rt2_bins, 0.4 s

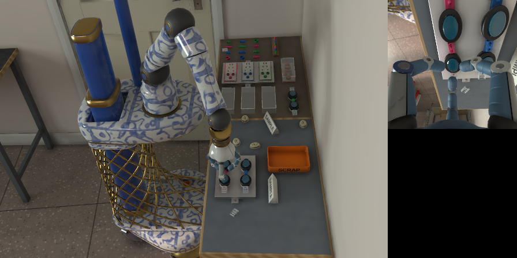R 321 -301 821, 0 0 -100, 84 -55 0, 29, tips 0 -23 132, 19 11 133, -19 11 133. Base. Camera 451 -1405 2035, -14 73 -67, 99 10 -11

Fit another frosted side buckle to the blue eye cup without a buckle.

0 123 204 129 128 128 122 201 128 128 128 129 128 128 128 128 128 128 128 128
